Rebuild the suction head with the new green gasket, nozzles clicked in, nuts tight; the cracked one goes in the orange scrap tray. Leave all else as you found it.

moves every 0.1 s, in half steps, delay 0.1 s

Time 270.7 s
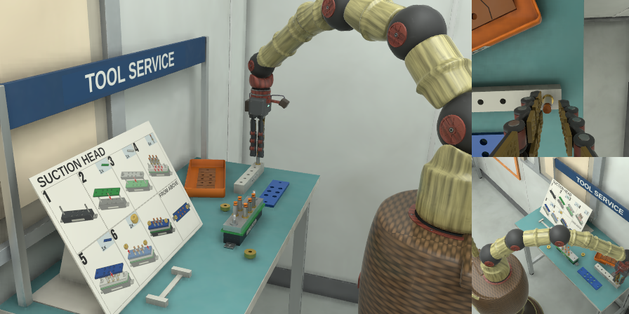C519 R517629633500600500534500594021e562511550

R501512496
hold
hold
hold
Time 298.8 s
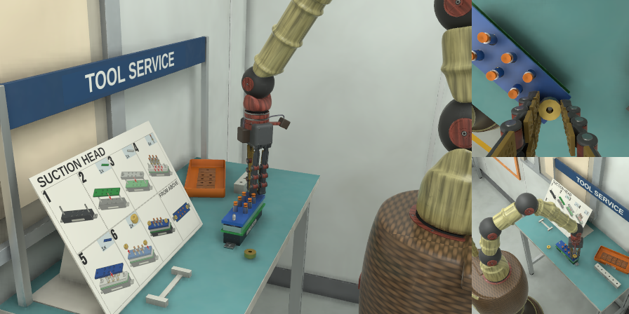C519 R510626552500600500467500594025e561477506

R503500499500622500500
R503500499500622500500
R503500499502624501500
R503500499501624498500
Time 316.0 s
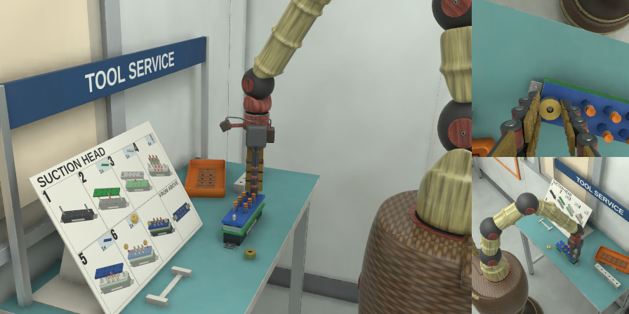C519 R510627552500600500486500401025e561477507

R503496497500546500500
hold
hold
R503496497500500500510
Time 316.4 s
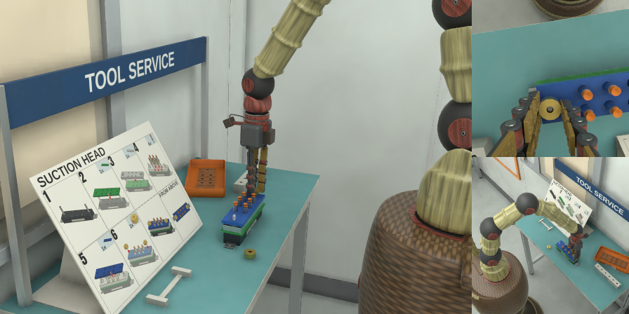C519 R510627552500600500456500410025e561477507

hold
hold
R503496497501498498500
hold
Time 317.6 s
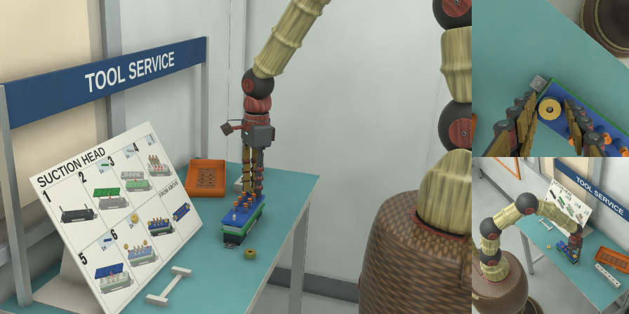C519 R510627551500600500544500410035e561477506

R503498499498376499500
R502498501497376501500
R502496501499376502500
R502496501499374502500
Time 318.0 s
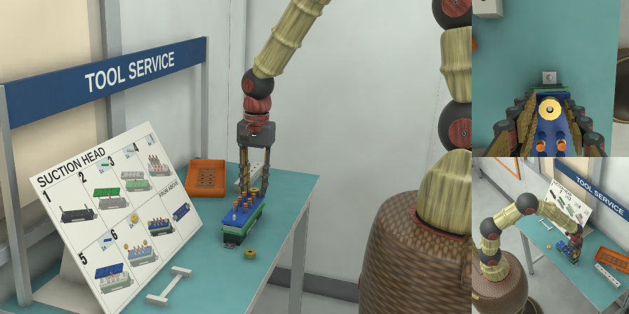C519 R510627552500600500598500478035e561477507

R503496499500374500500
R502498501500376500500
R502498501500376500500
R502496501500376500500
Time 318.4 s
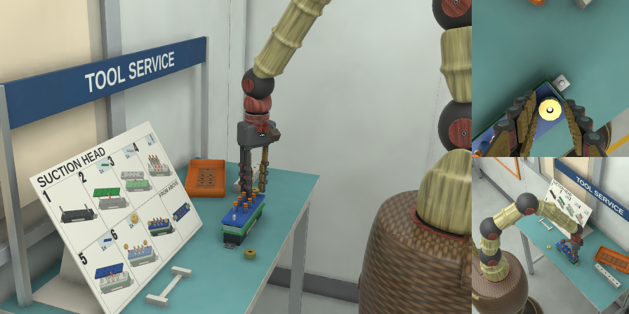C519 R511627552500600500578500563035e561477507

R500496500500376500500
R501496498499376502500
R501498498499376502500
R501496498500376500500
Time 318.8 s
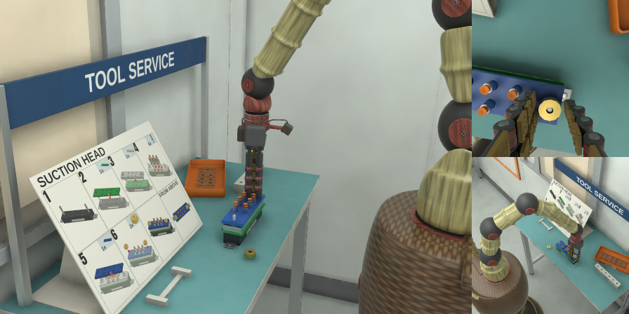C519 R510627552500600500500500600035e561477507

R501496498500376500500
R501496498500374500500
R501498498499374502500
R501498498499376502500
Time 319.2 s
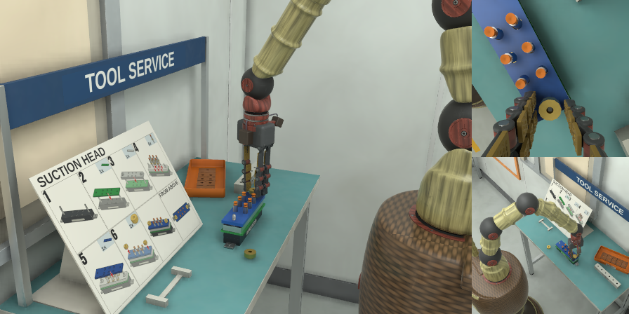C519 R510627552500600500422500563035e561477507

R503498499500376500500
R503496499500386500500
R501496498500430500500
hold
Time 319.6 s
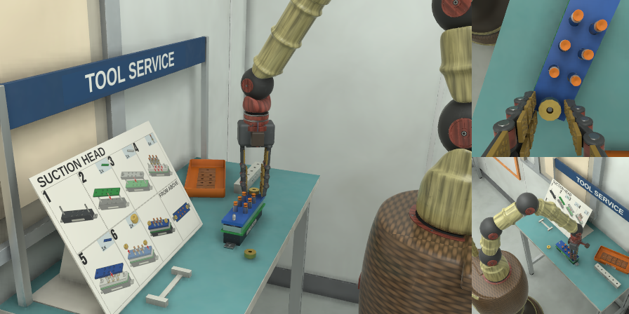C519 R510627552500600500401500485035e561477507

hold
R503498499500500500486
hold
hold
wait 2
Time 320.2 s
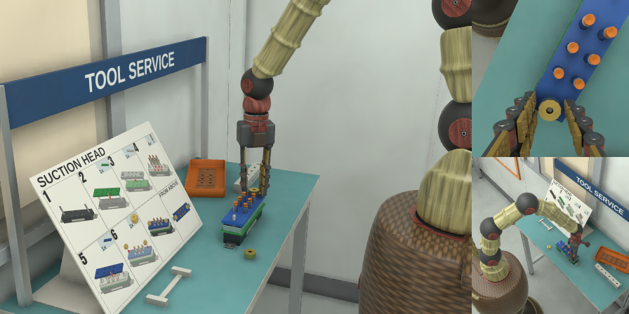C519 R510627552500600500402500481035e560477507

hold
hold
hold
hold
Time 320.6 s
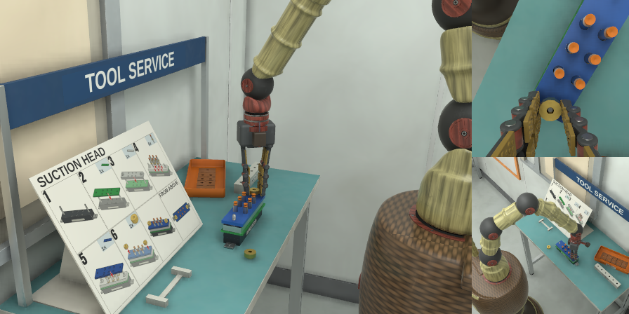C519 R510627552501600500402501481025e560477507

R500496500499530502500
R500496500502578501500
R500496500502614501500
R500496500502624501500
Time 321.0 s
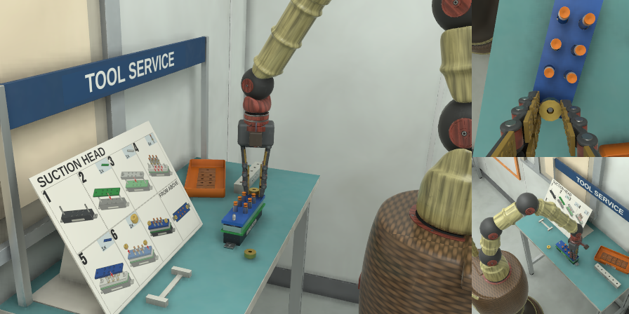C519 R510627551500600500401500516025e560477507

R500496500500626500500
R502496501500624500500
R502496501500624500500
R502496501500624500500
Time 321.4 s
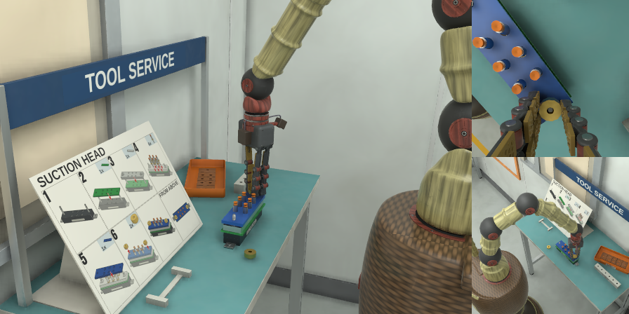C519 R510627552500600500451500587025e560477507

R502496501502624501500
R502496501501624498500
R503496499501624498500
R504496499500626500500
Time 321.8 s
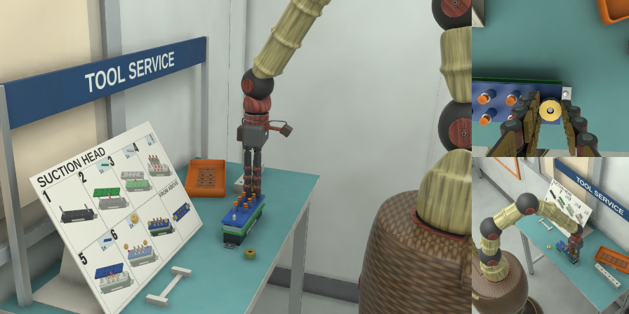C519 R510627552500600500537500593025e561477507

R504496499502626501500
R504496499503624499500
R503496497501624498500
R503496497501624498500
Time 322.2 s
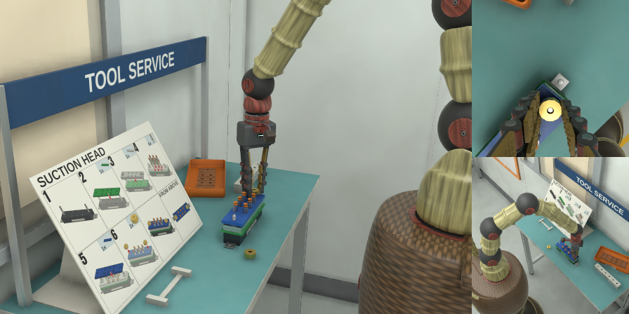C519 R510627552500600500595500530025e561477507

R503496497500624500500
R503496497500624500500
R503496497501624498500
R501496496501624498500
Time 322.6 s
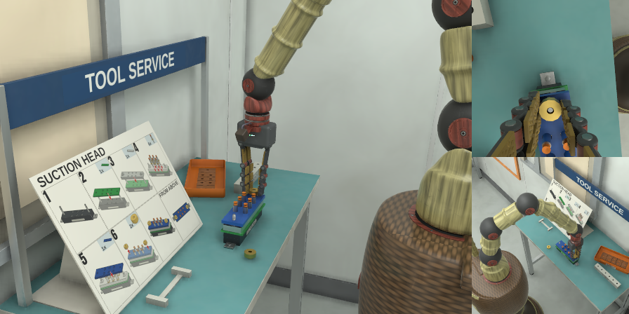C519 R510627552500600500583500444025e561477507

R501496496501624498500
R501496496500624500500
R501496496500624500500
R501496496500624500500
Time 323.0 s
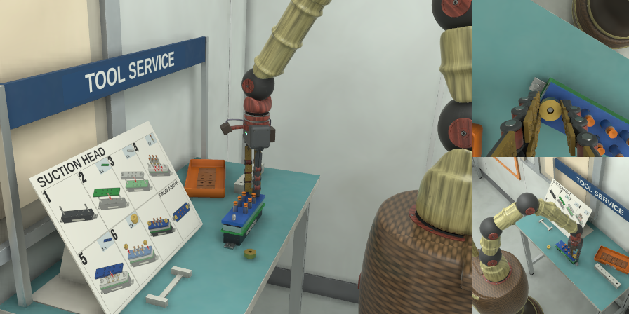C519 R511627552500600500509500400025e561477507

R501496498500594500500
R501496498500546500500
hold
hold
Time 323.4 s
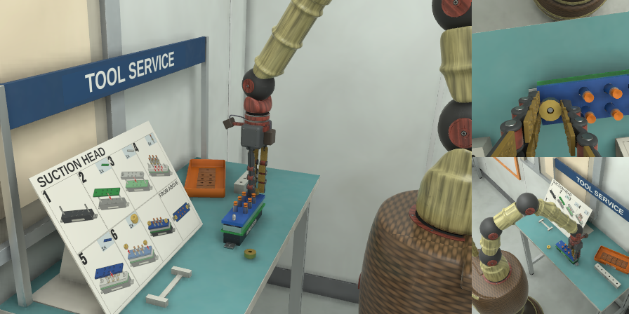C519 R511627552500600500457500410025e561477507

R499496497500500500510
hold
hold
hold
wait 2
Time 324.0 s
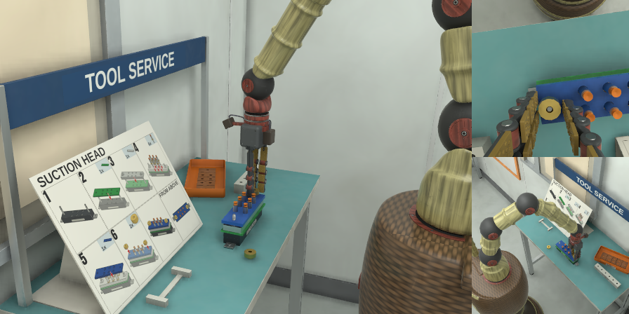C519 R510627551500600500457500410034e561477507

hold
R504496499500470500500
R503496499500422500500
R503498499500388500500
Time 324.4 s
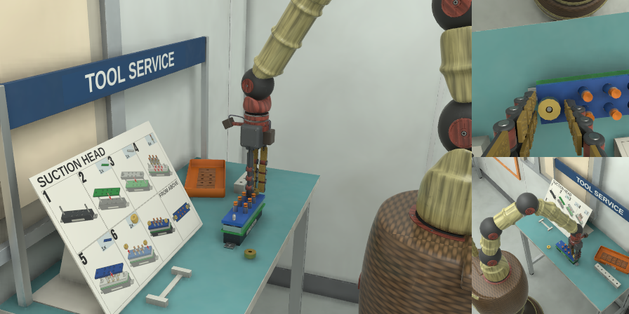C519 R510627551500600500464500407035e561477507

R503498499500376500500
R503498499499374502500
R503496499499376502500
R504496499500376500500
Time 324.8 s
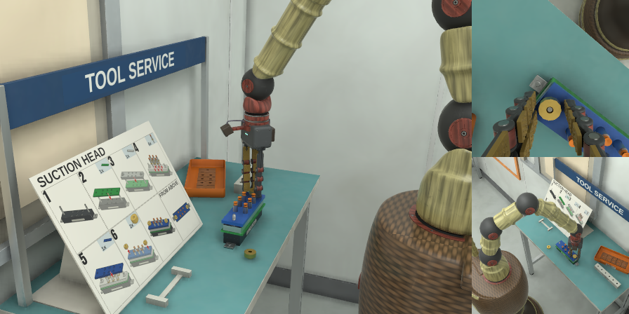C519 R510627551500600500546500411035e561477507

R504496499500376500500
R503498499500376500500
R500498500500376500500
R500496500500374500500
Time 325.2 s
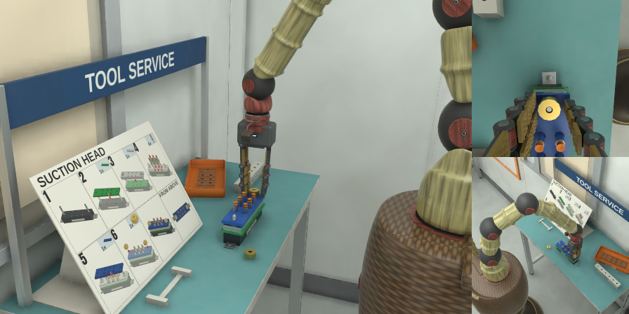C519 R511627551500600500598500479035e561477507

R502496501498374499500
R502496501498376499500
R502498501499376502500
R500496500499376502500
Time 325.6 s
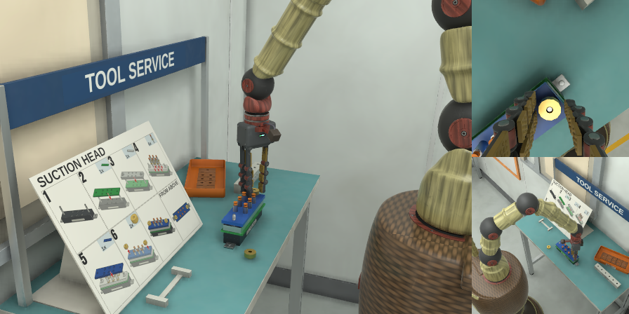C519 R511627552501600500577500564035e561477507

R501496498500376500500
R501496498500376500500
R501498498500376500500
R500498500499376502500
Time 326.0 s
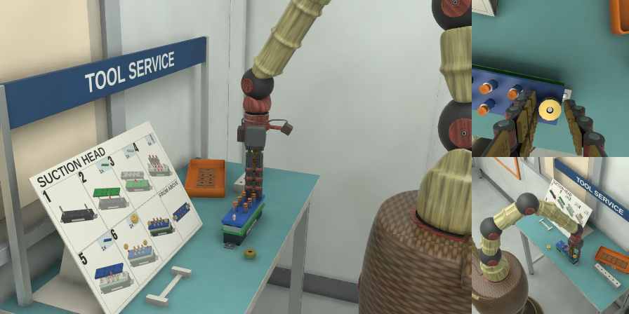C519 R510627552500600500499500600035e561477507

R501498498499376502500
R501496498500376500500
R501496498500376500500
R501496498500406500500
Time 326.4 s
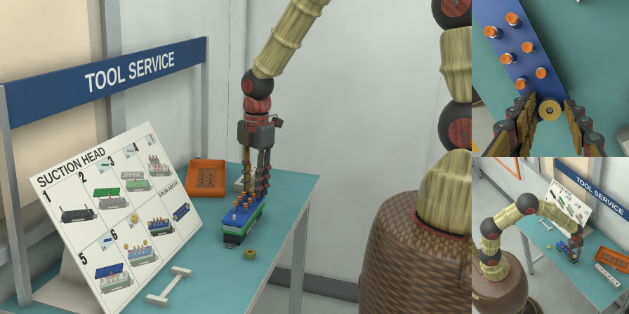C519 R510627552500600500422500562035e560477507

R503498499499454502500
hold
hold
R503496499500500500482
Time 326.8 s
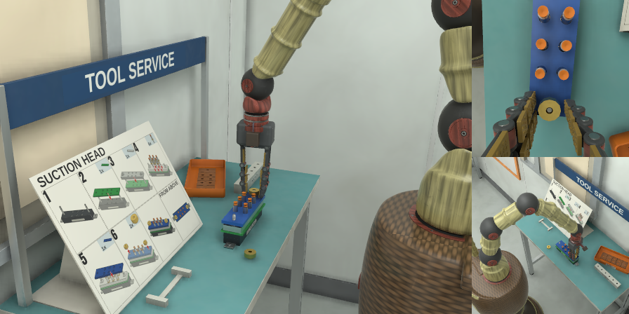C519 R510627552500600500403500524035e561477507

hold
hold
hold
hold
hold
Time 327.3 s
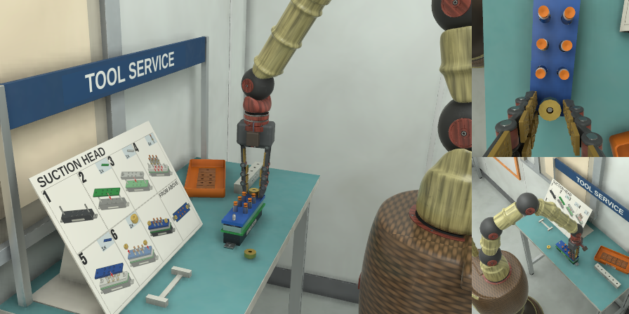C519 R510627552500600500403500524029e561477507

hold
hold
hold
hold
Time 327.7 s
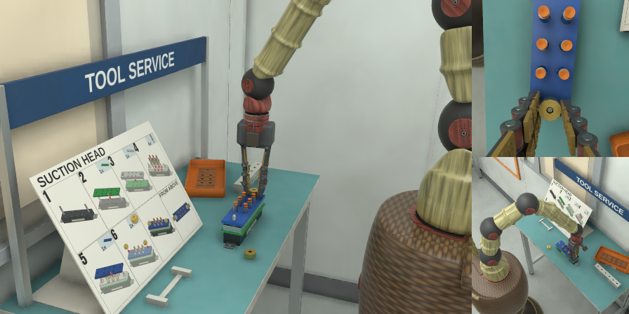C519 R510627552500600500403500524025e561477507

R501496498500502500490
R501496498500530500500
R501496498500574500500
R502496501501604498500
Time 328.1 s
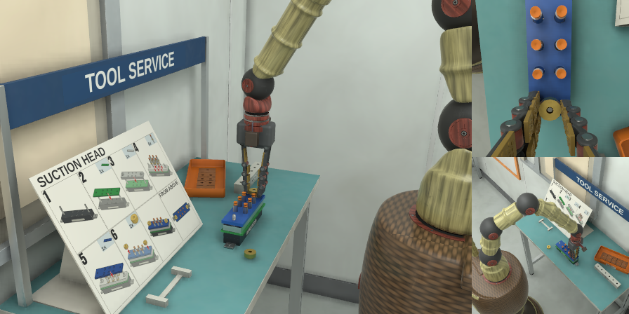C519 R510627552500600500407500538025e561477507

R502498501501614498500
R503496499501616498500
R503496499500616500500
R503496499500616500500
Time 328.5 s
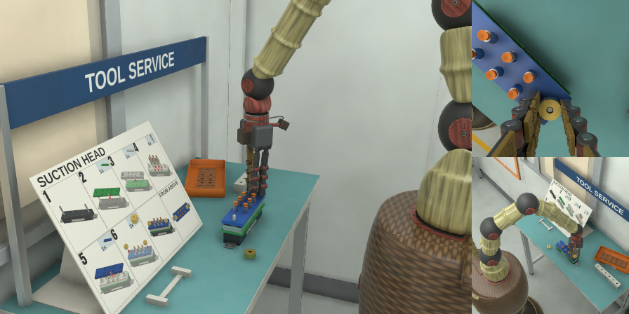C519 R510627552500600500464500593025e560477507

R503496499500616500500
R503496499501616498500
R503496499501616498500
R503496499500616500500
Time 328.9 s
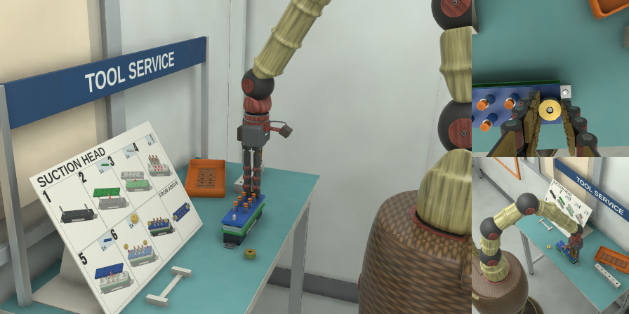C519 R510627552500600500545500590025e561477507

R503496499502616501500
R503496499502616501500
R503496499501616498500
R503496499501616498500
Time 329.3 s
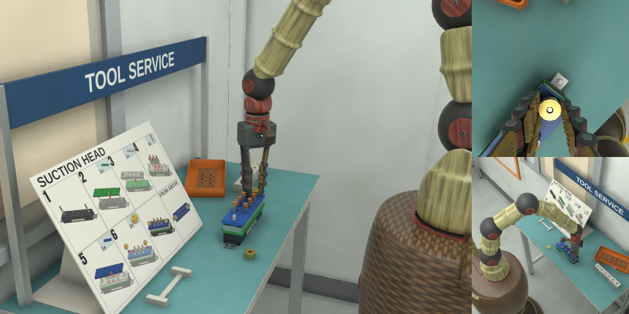C519 R511627552500600500596500527025e561477507

R503498499501616498500
R503498499503602499500
R503496499501582498500
R503496499500566500500
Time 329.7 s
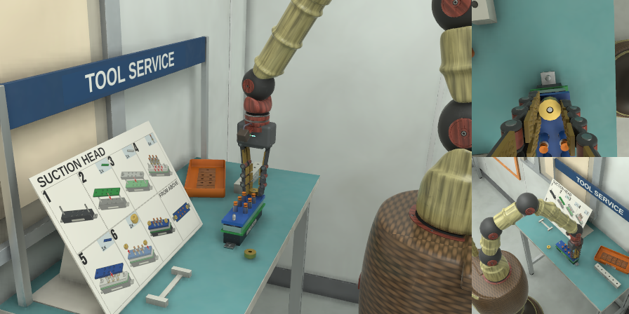C519 R511627551500600500588500453025e561477507

R503498499500562500500
R503498499500562500500
R503496499500562500500
R503496499500562500500
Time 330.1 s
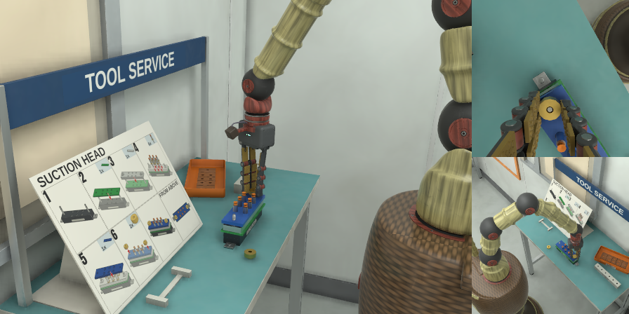C519 R510627551500600500559500420025e561477507

R503496499501562498500
R504496499501548498500
hold
hold
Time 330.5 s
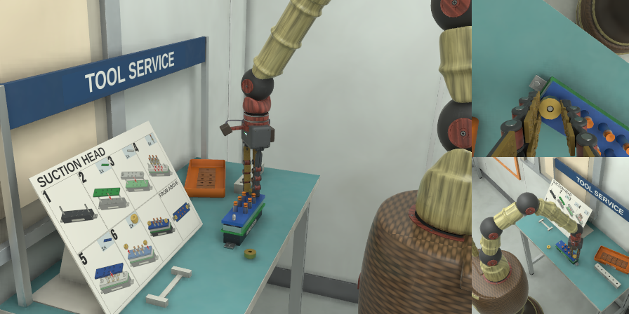C519 R510627551500600500527500404025e561477507

R503496499500500500500
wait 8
R503498499500500500513
hold
hold
hold
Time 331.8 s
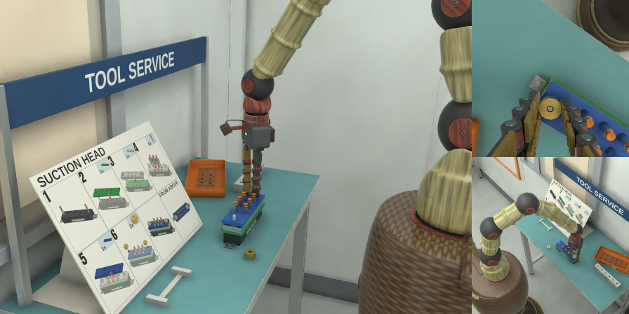C519 R510627551500600500527500404026e560477507

R500496500
hold
R501488498
R503466497500502500500
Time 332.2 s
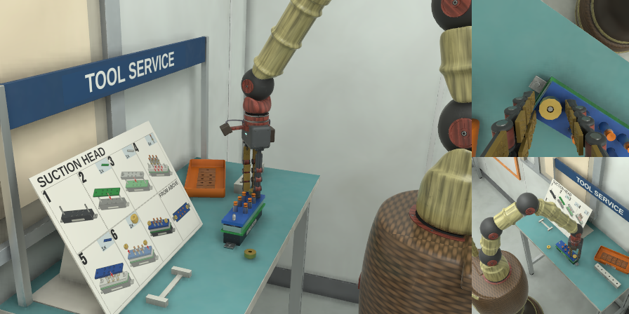C519 R510627552500600500527500404038e560477507

R503446491500494500500
R501444471500470500500
R500460445500442500500
R494480418500416500500
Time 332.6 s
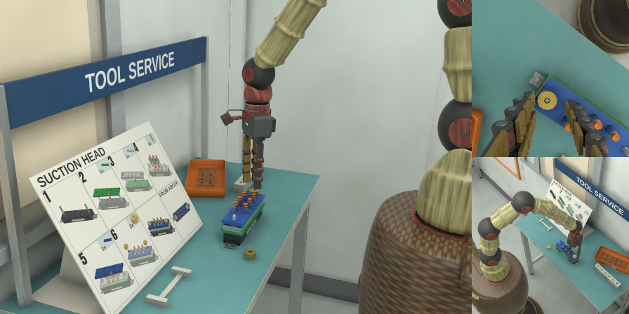C519 R510619549500600500534500406038e564472502

R493496403498400499500
R494504399498394499500
R495504403498392499500
R495506408498392499500
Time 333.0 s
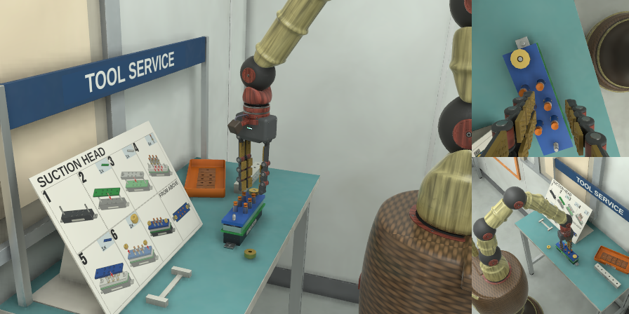C519 R509617531500600500585500448038e566469493

R497512410498392499500
R495528414497392501500
R496544418497392501500
R497562427496394499500
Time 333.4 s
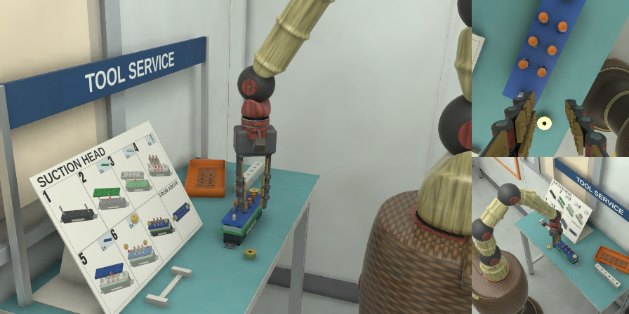C519 R508621512500600501597499522038e565468485

R498566438498404499500
R498558455497428501500
R501540471497454501500
R502518488497478501500
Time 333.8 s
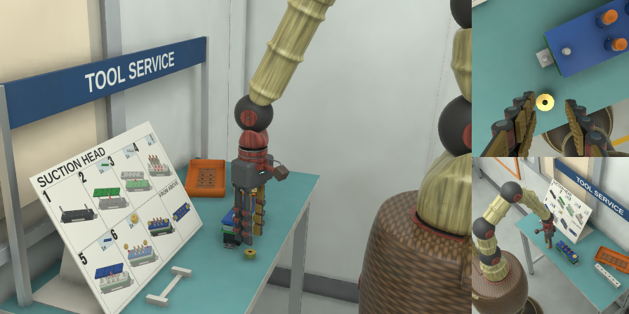C519 R507634499501600501563499578038e556474482

hold
hold
hold
hold
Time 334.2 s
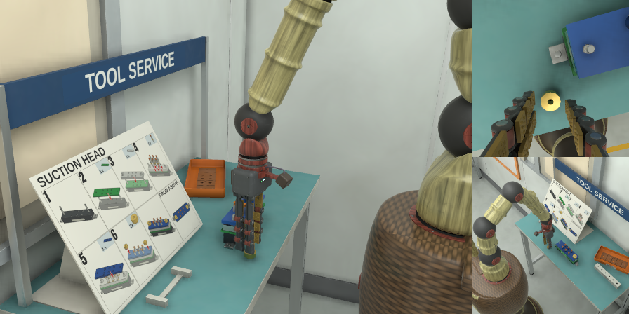C519 R507636497501600500555500584038e554475482

hold
R502498501
hold
R504498501
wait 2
R503504503500500500503
R503512503
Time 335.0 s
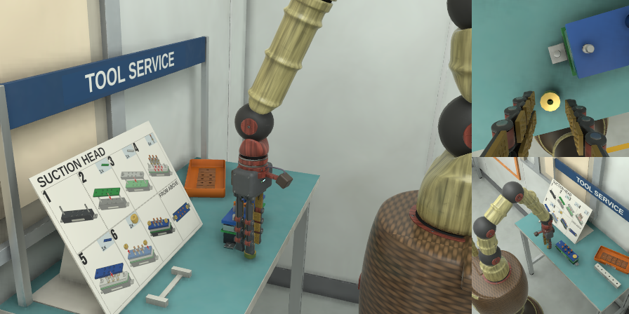C519 R507637497501600500555500584038e554475482

R503520503
R502520501
R502516501
R502510501
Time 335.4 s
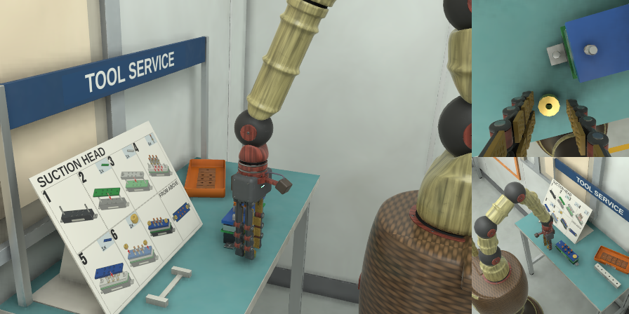C519 R507641497501600500555500584041e551478483

R504504501
hold
hold
hold
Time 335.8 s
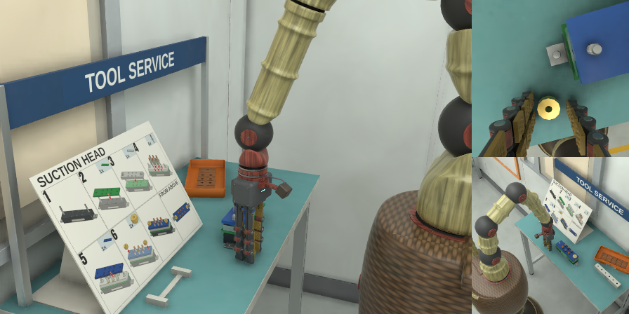C519 R507642497501600500555500584041e550479483

R502498501499500502478
hold
hold
R502496501
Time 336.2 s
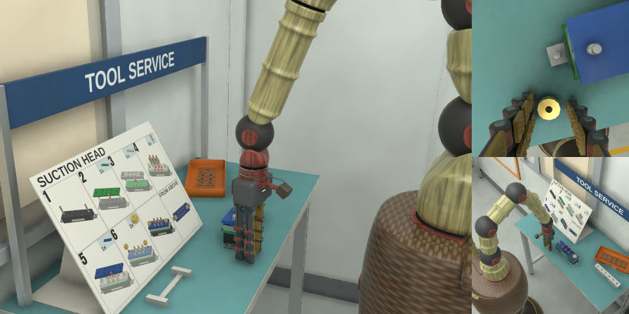C519 R507643497500600500555500584041e550479483

hold
hold
hold
hold
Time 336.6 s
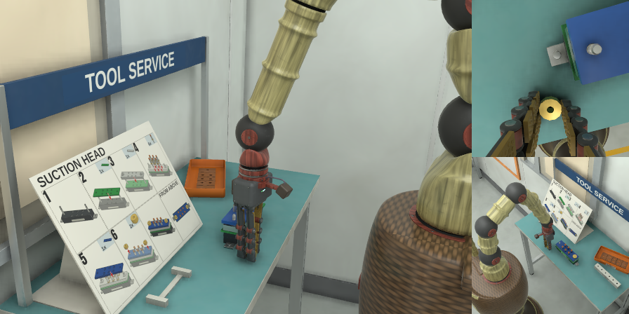C519 R507642497500600500555500584026e551479483

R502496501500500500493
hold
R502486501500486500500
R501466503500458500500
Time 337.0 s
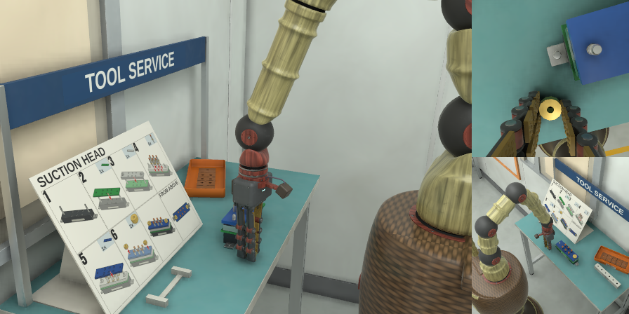C519 R507642497500600500555500584025e551479483

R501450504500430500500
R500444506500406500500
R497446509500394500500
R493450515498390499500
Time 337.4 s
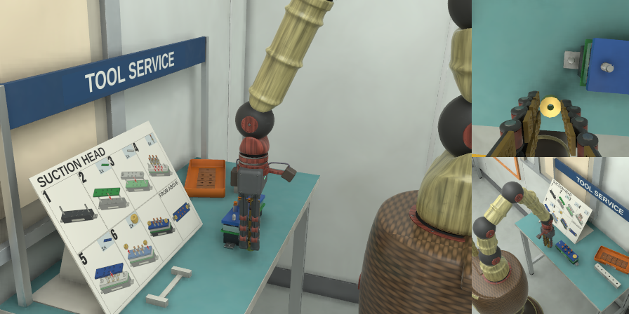C519 R506634498500600500513500599026e556474482

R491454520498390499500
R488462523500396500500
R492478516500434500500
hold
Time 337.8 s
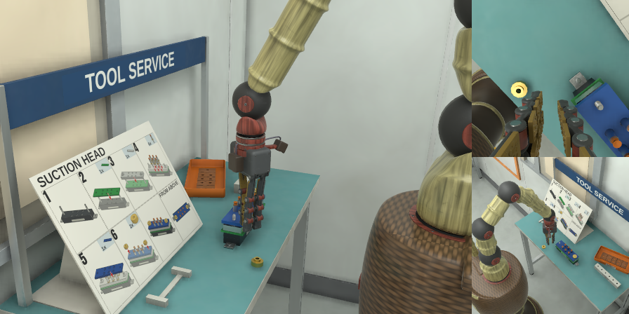C519 R504625502500600500439500580018e561470481

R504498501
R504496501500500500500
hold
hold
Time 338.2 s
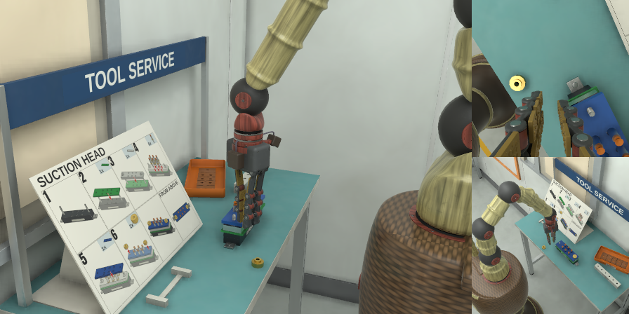C519 R504624502501600500431500572018e561470482

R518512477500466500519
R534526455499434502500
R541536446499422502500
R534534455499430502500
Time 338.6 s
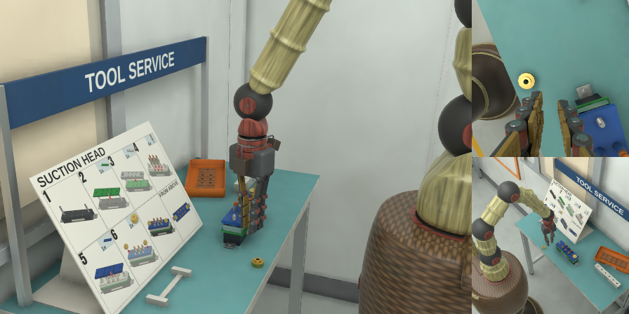C519 R507627498501600500417501555018e561470480

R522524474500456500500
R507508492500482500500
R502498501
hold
